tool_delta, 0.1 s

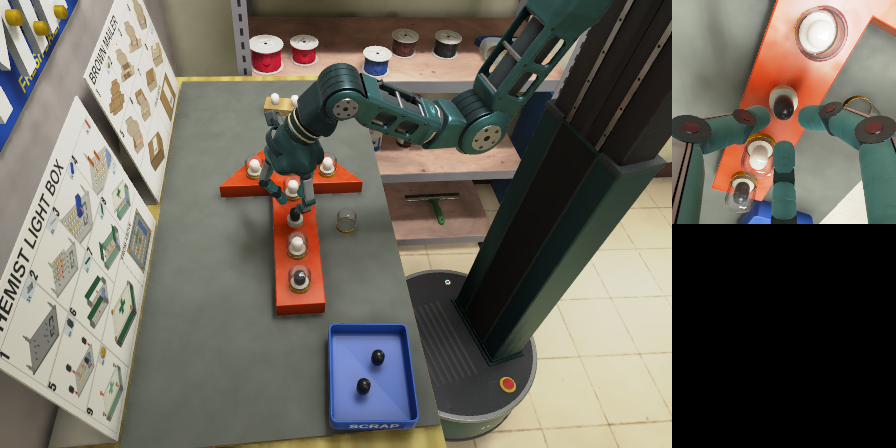R -37 643 615, 0 100 0, 100 0 0, 26, tips 0 -21 152, 19 11 151, -18 11 152. Base. Camera 751, 4 76 65, 100 -6 0

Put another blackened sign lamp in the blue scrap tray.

R500500501500500500504t500498501i501500501m498501501 B500500500
